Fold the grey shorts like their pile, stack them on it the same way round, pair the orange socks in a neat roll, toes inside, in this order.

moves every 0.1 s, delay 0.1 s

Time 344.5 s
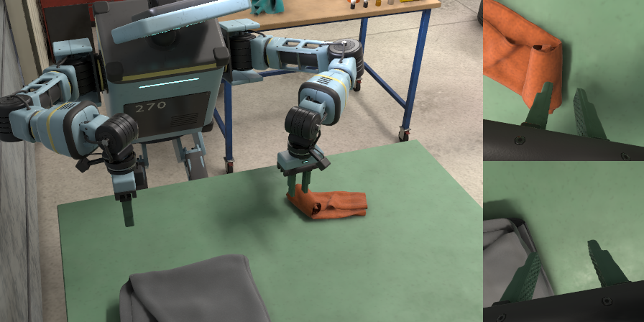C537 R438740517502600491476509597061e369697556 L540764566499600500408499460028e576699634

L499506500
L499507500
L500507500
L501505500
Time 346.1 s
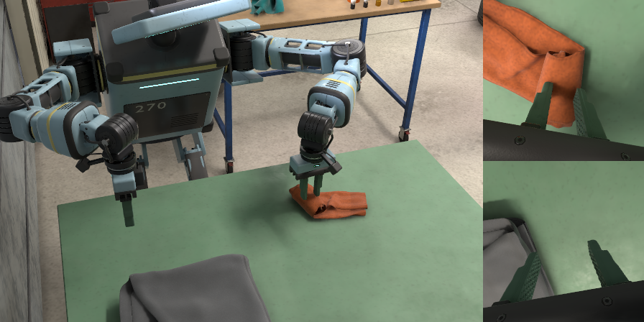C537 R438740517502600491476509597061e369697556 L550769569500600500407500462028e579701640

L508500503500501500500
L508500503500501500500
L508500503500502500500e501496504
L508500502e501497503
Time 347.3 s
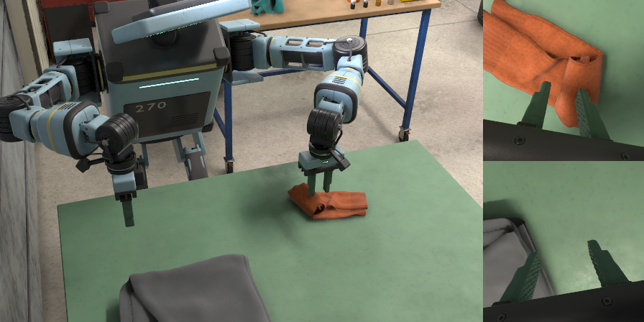C537 R438740517502600491476509597061e369697556 L555767571501600500406501465033e581700643

L495494498501498497500
L494496498501499497505
L493498498502499496500
L491500497502498494504
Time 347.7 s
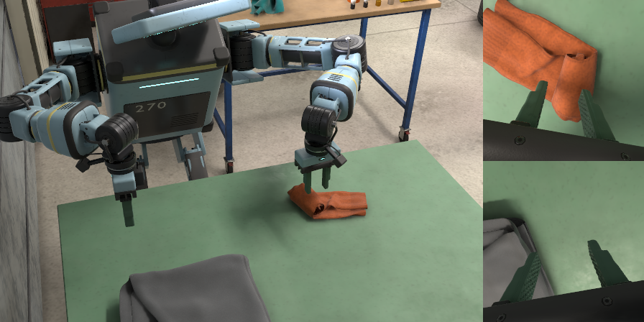C537 R438740517502600491476509597061e369697556 L553764571504600502407505463041e579698641

L489501495503498492500
L488501495504499491505
L487502495504499490500
L488502495504498491504
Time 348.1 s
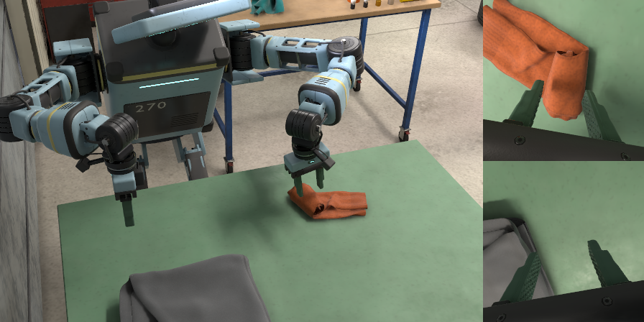C537 R438740517502600491476509597061e369697556 L548764569516599507409517462050e575697633

L491502496503499493500
L494503497502500495500
L497505499e493499491
L498507499501500499500e496500495
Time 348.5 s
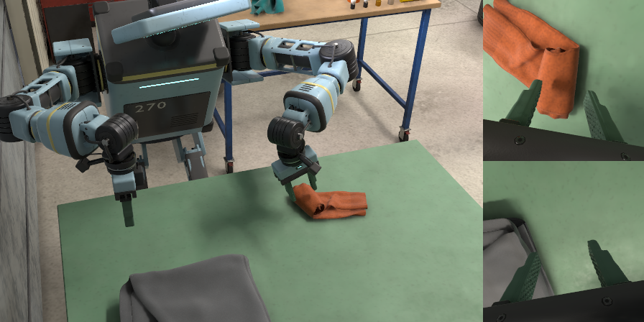C537 R438740517502600491476509597061e369697556 L544765567526596511412529461054e569696625

L499508499e498502497
L500510500500500500503
L500510500
L500509500
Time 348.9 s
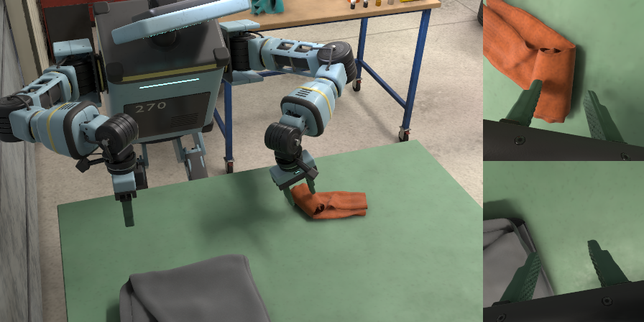C537 R438740517502600491476509597061e369697556 L544769567527595512413530462056e568696624

L500508500
L500508500
L500507500
L501506500499500501497
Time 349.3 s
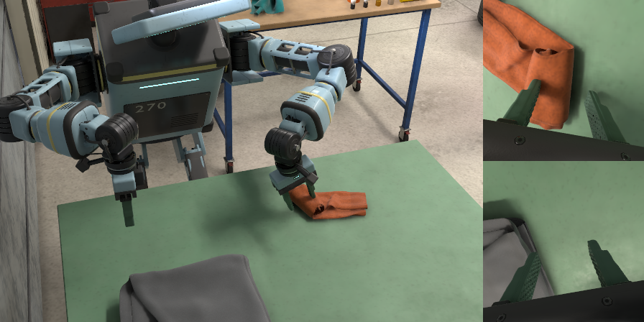C537 R438740517502600491476509597061e369697556 L544773567527595512413530462057e568698623

L501505500
L501504500500500500493
L501503500501500498493
L502502501502500497493
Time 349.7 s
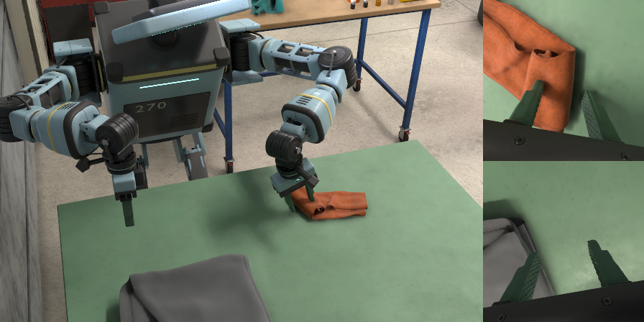C537 R438740517502600491476509597061e369697556 L544775567527596512413529461050e569699623

L503501502503500495500
L505500502503500492493
L505500502503500492500
L504500502502500494493
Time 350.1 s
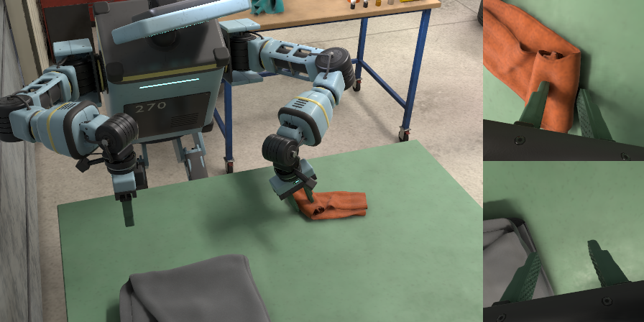C537 R438740517502600491476509597061e369697556 L545775568534593515415538463036e566699621

L503500501501500497500
L503499501501500499493
L503499502501500499500
L503499501500500499493
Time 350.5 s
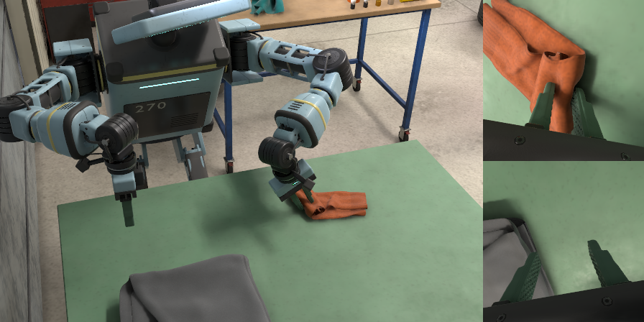C537 R438740517502600491476509597061e369697556 L547775568540590518418543464023e565699619

L503499501500500499500
L502499501500500499493
hold
L501500500500500500495
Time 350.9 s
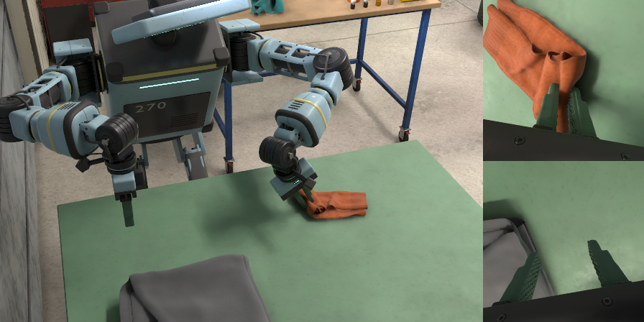C537 R438740517502600491476509597061e369697556 L548774569541589518418545464013e565699620

hold
L500500500
hold
L500500500501500499496
Le497495498
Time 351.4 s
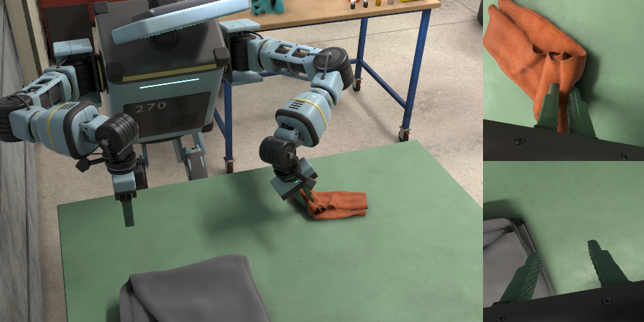C537 R438740517502600491476509597061e369697556 L548774569541589518418545464012e565699620

hold
hold
hold
hold
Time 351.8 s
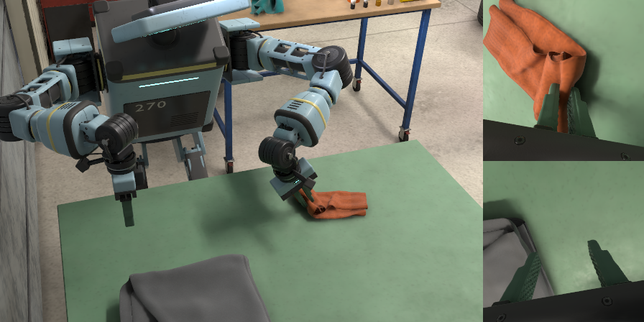C537 R438740517502600491476509597061e369697556 L548774569542589519419546464012e565697619

L501497500498500503500
L502494500497501506500
L503494501497502508500
L504495501496503510500
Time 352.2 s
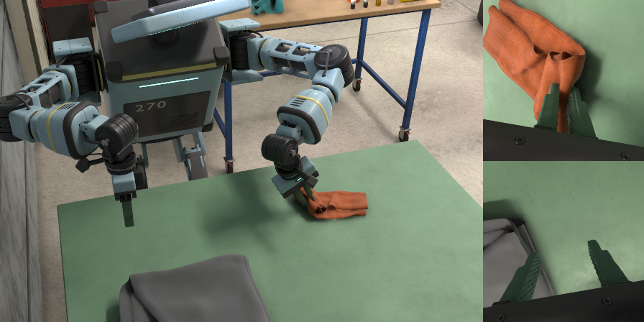C537 R438740517502600491476509597061e369697556 L548773569538591516416541464012e567697622

L504495501496503510500
L504495501496503511500
L505496501496503512500
L506496501495502514500
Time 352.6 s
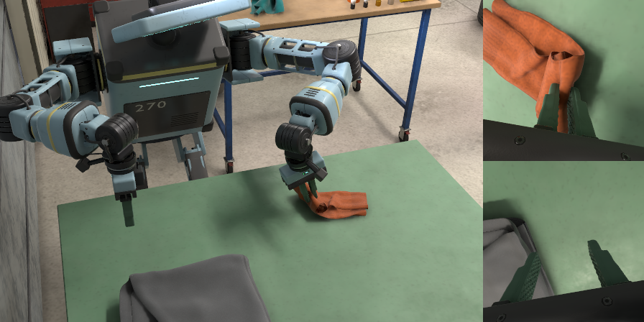C537 R438740517502600491476509597061e369697556 L550771569524597509410526466012e573697630

L507496501494503516500
L507496502494503517500
L507497502495503517500
L506498501495504517500
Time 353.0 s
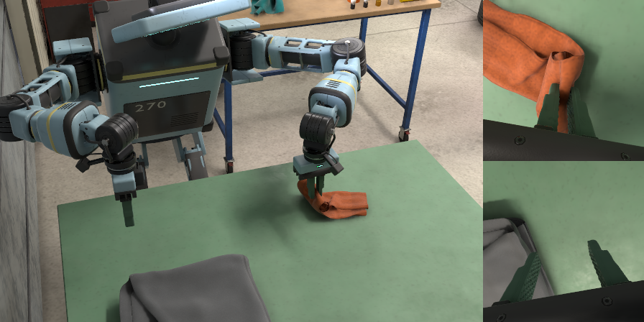C537 R438740517502600491476509597061e369697556 L553769570501600500405501468012e580701641

L506500501495504517500
L507500501495504516500
L507500502496504516500
L506501502496504517500
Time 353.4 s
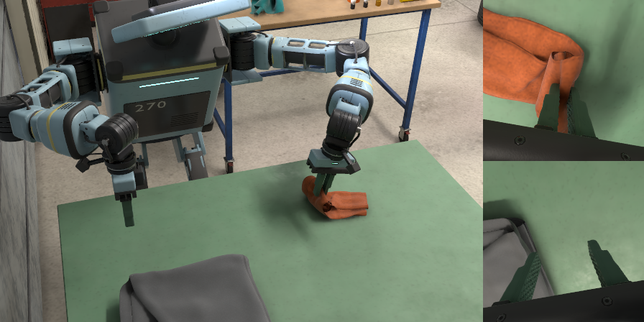C537 R438740517502600491476509597061e369697556 L556768570476597494407475474012e583706649

L506501501496504517500e503508508
L506501500496503516500e502508506
L505501501497503515500e501509503
L504501501497503514504
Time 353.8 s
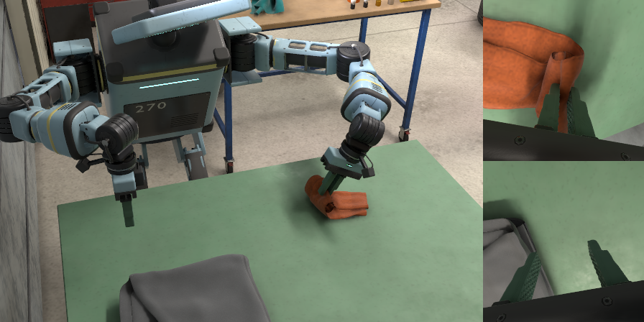C537 R438740517502600491476509597061e369697556 L559769571453587490415452481011e585710653

L504502501497503514500
L503503501497503514500
L503502500498502514500
L503502500498502514500
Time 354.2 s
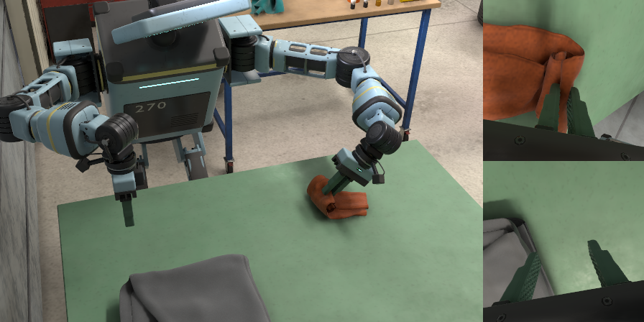C537 R438740517502600491476509597061e369697556 L561769571435575488426434488011e585714653

L502503501498502513500
L502504500498502511500
L502503500499501507500
L500501500
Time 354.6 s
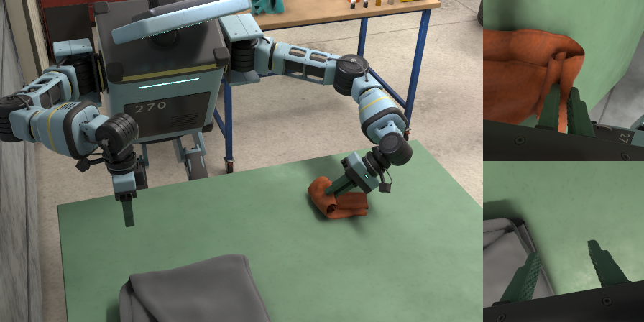C537 R438740517502600491476509597061e369697556 L562771572421561488440420492011e583719650

hold
hold
hold
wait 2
L500499500500501500508
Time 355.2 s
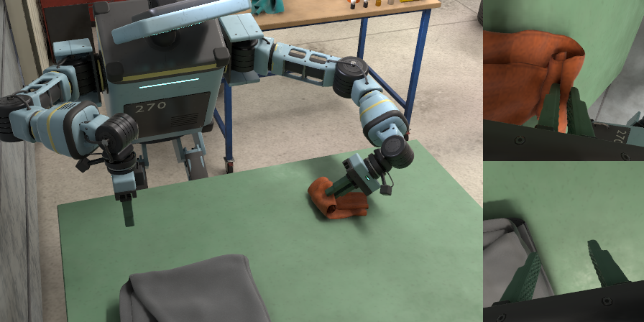C537 R438740517502600491476509597061e369697556 L562771572420559488442419492011e583720649

L501499500500501500510
L501498500500500500507
L502498500500500500503
L503498501
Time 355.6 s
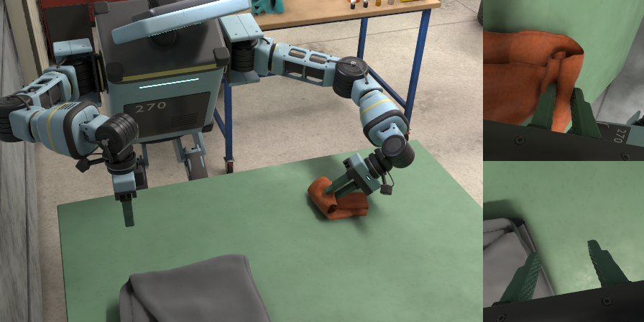C537 R438740517502600491476509597061e369697556 L562770572420559489442419492019e583720649

L503498500500500500505
L503497500
L503497501500500500504
L505497501
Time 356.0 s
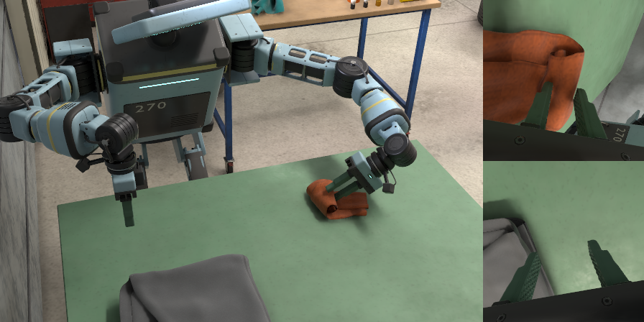C537 R438740517502600491476509597061e369697556 L564769572420559489442419492033e583720649

L505496501500500499504
L505496501500500498500
L507496501501500498503
L507497500501500497500
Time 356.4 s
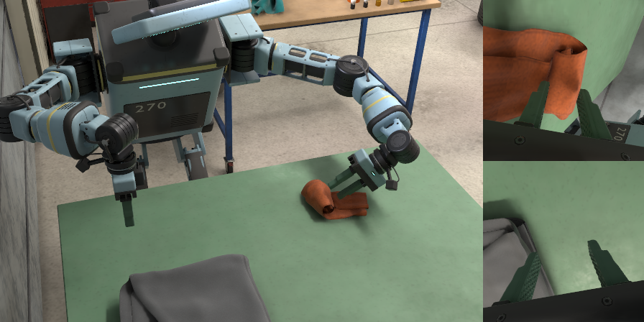C537 R438740517502600491476509597061e369697556 L566767572421560489440420492040e583719649

L505497500500500497504
L505496501500500497500
L505495501501500496503e500492502
L505496501501500496500e500491502
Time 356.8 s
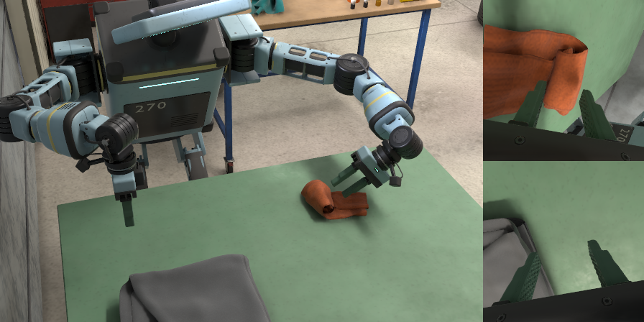C537 R438740517502600491476509597061e369697556 L569766573424564489437423491047e583718649

L504496501500500496503
L504495501501500495500
L503494500501500494504
L502494500501500494500
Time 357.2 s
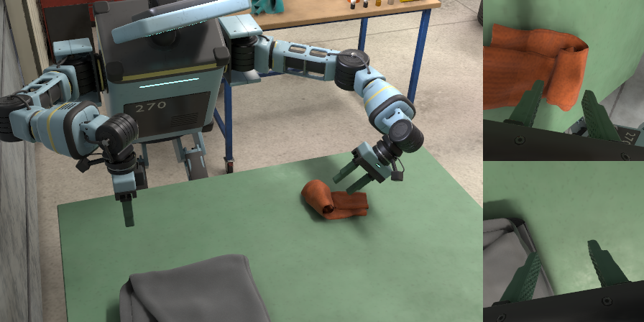C537 R438740517502600491476509597061e369697556 L571764573429570490431428490054e584714650

L501494500501500494503
L500493500501500494500
L499493500501500494503
L498493500500500493500
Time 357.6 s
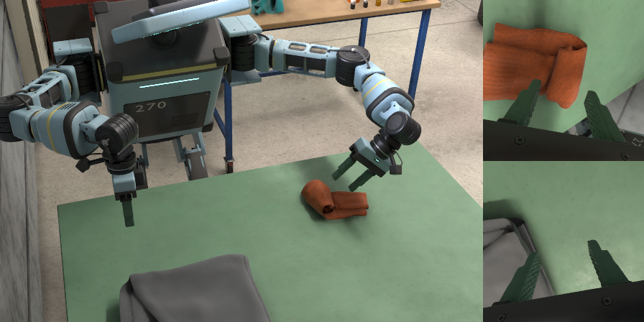C537 R438740517502600491476509597061e369697556 L571761573436576491425435489060e584712651

L497493500500500493500
L498495500501500496500
hold
L500500499500500500500
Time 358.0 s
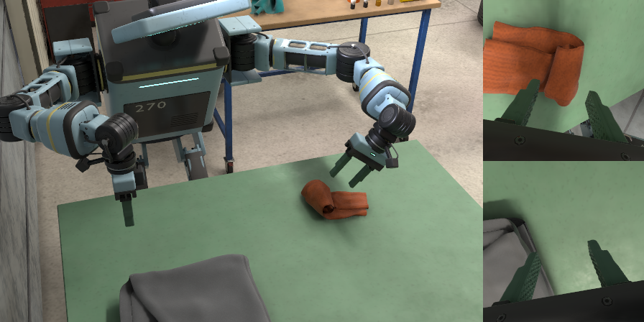C537 R438740517502600491476509597061e369697556 L570758573442581492420441489060e584709652

hold
L499500500500500499500
L496498500501499494500
L492497499501499489500
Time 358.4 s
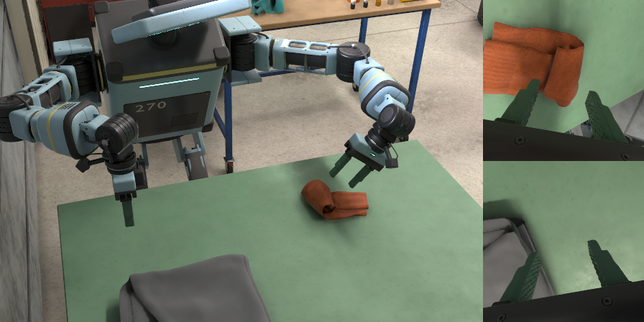C537 R438740517502600491476509597061e369697556 L570758573443582492419443488060e584709652

L490497498501499487500
L490498498502499487500
L491499498502499487500
Re501500500 L491500498502498486500e498488496
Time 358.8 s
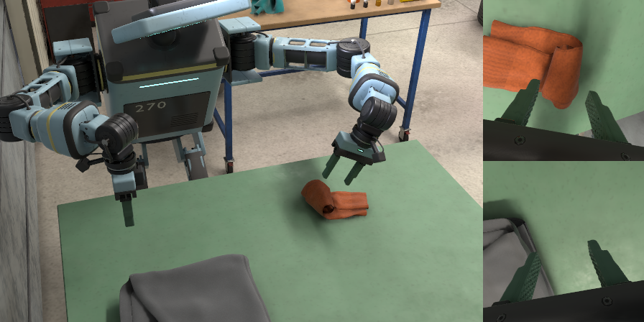C537 R438740517502600491476509597061e369697556 L565757572460591494410459486060e584706653

L490500499503498486500
L491500499503499486500
L491502498502499485500
L489504498503498484500
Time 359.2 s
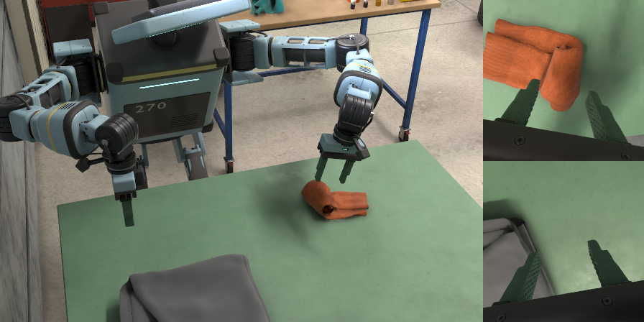C537 R438740517502600491476509597061e369697556 L561757571481598497403480483060e583701650

L489505498504498483500
L488506497503498483500
L489507497503498483500
L491508498503498484500e488490479
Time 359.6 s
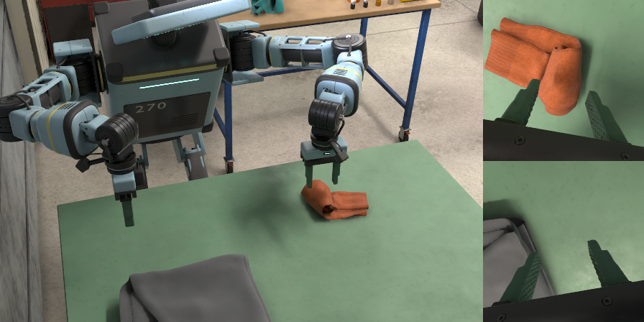C537 R438740517502600491476509597061e369697556 L556760570506600501402507480060e580698643

L493509499503498488500
L495509499502499492500
L497510500501500495500
L499510500501500497500
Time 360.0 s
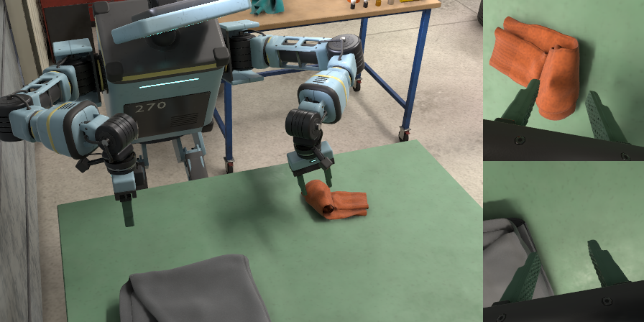C537 R438740517502600491476509597061e369697556 L553764569523597505405524478060e575695635

L499510500
L500510499500500499503
L500510499500500498500
L500510500
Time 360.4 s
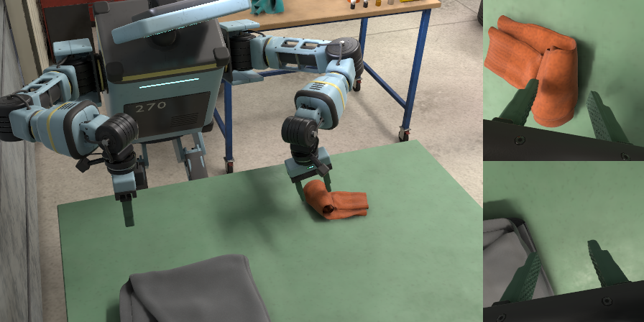C537 R438740517502600491476509597061e369697556 L553768569526596506406526478063e575697633

L500509500500500499500
L501509500500500499500
L500509500500500499500
L500508501500500499497
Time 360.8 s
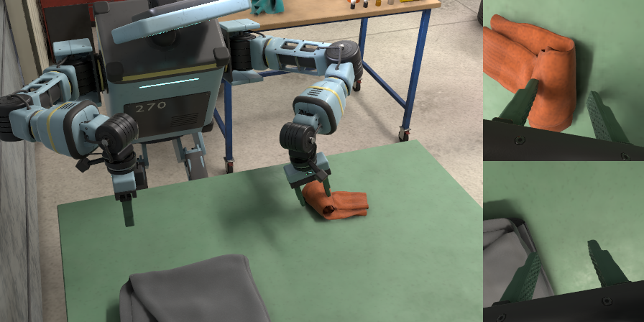C537 R438740517502600491476509597061e369697556 L553773569528596506407528478063e574699631

L501506500500500499500
L501504500501500498493
L502503500501500497500
L503501501501500495493
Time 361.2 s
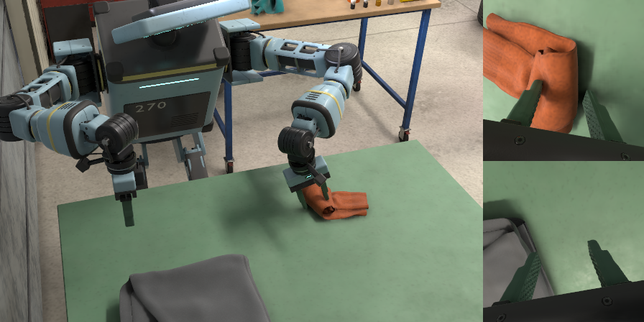C537 R438740517502600491476509597061e369697556 L553775569530595507407531479053e574700630

L504500501501500494500
L505500501501500493493
L506500501502500492500
L505499501502500492493e493494492
